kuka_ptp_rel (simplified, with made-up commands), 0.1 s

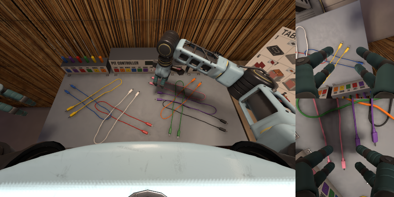R joints 64 26 -70 97 68 -100 -90, 458 -72 67, -1 -1 -100, -90 43 0, 40, tips 19 -28 131, 19 28 131, -19 28 131, -19 -28 131. L joints 60 127 -51 135 112 -88 -93, 256 422 215, 0 0 -100, 30 95 0, 40, tips 19 28 131, 19 -28 131, -19 -28 131, -19 28 131. Torso joints 713. Base. Head 0 63. Camera 116 1 542, 45 0 -89, 0 -100 0

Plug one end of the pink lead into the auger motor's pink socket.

R: PTP_REL {A1 0.12, A2 -1.40, A3 -0.31, A4 -1.74, A5 -0.38, A6 0.41, A7 -0.25}
L: PTP_REL {A1 0.01, A2 0.02, A3 0.04, A4 0.06, A5 0.02, A6 -0.02, A7 0.05}
L: GRIP(39.9)
